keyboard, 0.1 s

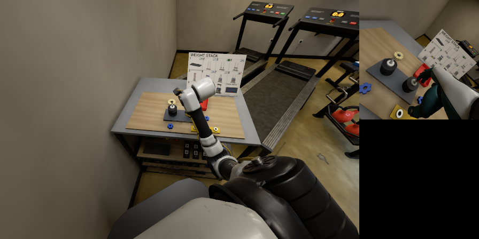R 78 462 479, 0 100 1, 2 -1 100, 71, tips 15 4 124, 24 90 126, 7 90 125, -10 41 66, -21 39 60. Base. Head -28 49. Camera 1506, 0 76 64, 100 0 0

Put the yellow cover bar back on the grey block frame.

> d15 f8 s9
